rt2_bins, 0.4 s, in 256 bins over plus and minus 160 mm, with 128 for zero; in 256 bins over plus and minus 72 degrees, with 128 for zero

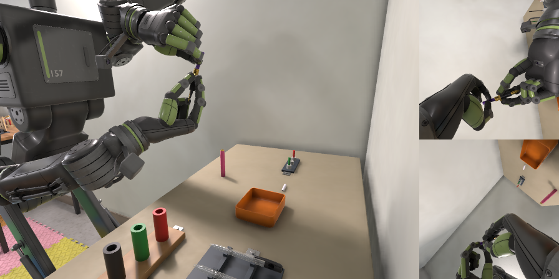R 541 -54 1074, 17 47 86, 38 78 -50, 0, tips 16 41 123, 23 52 125, 5 59 126, -10 43 56, -22 42 51. L 555 -35 1106, 67 48 -57, -66 73 -17, 0, tips 13 -38 106, 19 -53 109, 7 -45 63, -10 -43 55, -22 -42 50. Base. Camera 786 -435 1087, -47 84 -27, 88 48 -4

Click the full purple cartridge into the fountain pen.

0 128 128 128 128 128 128 255 128 128 128 128 128 128 128 128 128 128 128 128 128 128 128 128 129 129 128 128 128 245 123 149 139 123 106 140 128 128 129 128 128 128 128 128 128 128 128 128
